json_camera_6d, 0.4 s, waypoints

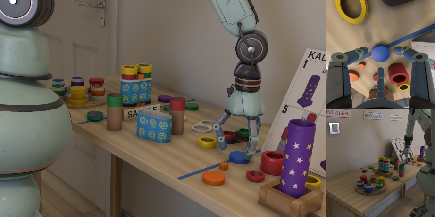R 192 95 1113, -5 95 30, 96 13 -23, 68, tips 0 -42 146, 37 21 147, -36 21 147. Base. Camera 451, 6 -95 -30
{"arm": {"position": [0.192, 0.095, 1.113], "rotation": [0.260, -0.281, 0.924, 0.964, 0.127, -0.233], "gripper": 0.068, "thumb": [0.000, -0.042, 0.146], "index": [0.037, 0.021, 0.147], "middle": [-0.036, 0.021, 0.147]}, "base": [0.000, 0.000, 0.000]}

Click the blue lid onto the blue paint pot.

{"arm": {"position": [0.191, 0.114, 1.118], "rotation": [0.265, -0.285, 0.921, 0.963, 0.130, -0.237], "gripper": 0.054, "thumb": [0.000, -0.035, 0.146], "index": [0.029, 0.018, 0.147], "middle": [-0.029, 0.017, 0.147]}, "base": [0.000, 0.000, 0.000]}
